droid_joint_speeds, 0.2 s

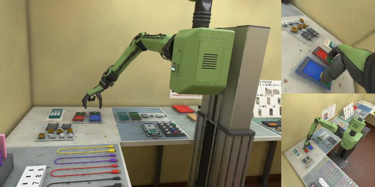R joints -53 103 89 1 102, 432 -524 76, 1 -1 -100, 100 0 1, 74, tips 15 3 125, 23 91 125, 6 91 125, -10 40 65. Torso joints 705. Base. Camera 441 761 478, -23 -95 -23, -97 21 7

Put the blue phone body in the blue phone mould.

[0.05, -0.22, 0.08, -0.03, -0.23, 0.30, 0.001, 0.063, 0.005, 0.000, -0.031, 0.003, 0.000, -0.027, -0.005, 0.003, 0.005, -0.003, 0.000, 0.000, 0.000, 0.00]
